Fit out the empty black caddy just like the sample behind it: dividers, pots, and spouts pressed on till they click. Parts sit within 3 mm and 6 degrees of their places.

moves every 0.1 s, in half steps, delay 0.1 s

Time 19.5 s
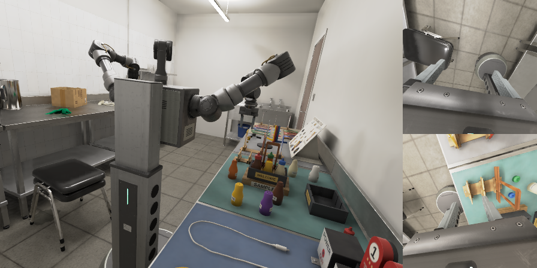C515 R574565547500600500593500463048e588475490 L372557631500600500593500463110e336471582

R480606471
R483596477
R485584485e524552527
R491562491
R496538495
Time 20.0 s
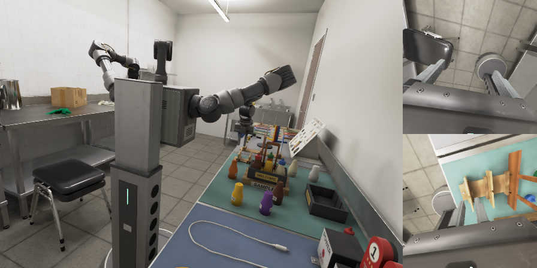C515 R570591541500600500593499464023e595488497 L372557631500600500593500463110e336471582

R498516499
hold
hold
hold
hold
R500510500500498500500
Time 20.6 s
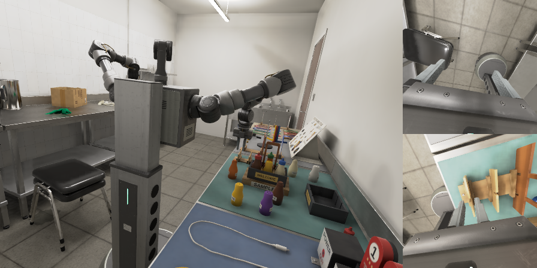C515 R569596540500600500593500464023e597491499 L372557631500600500593500463110e336471582

R500520500 L500500500
R502534501
R502542501
R500538500
R498526499
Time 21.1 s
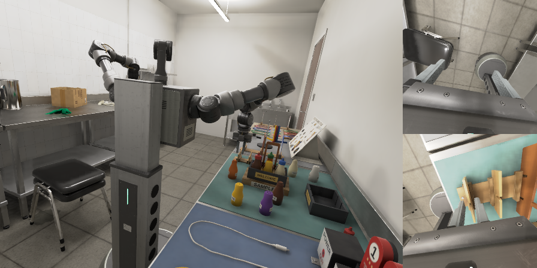C515 R569603540500600500593500464023e598495502 L372557631500600500593500463110e336471582

R498512499
R500504500502500501500
hold
R500500500500500500477
hold
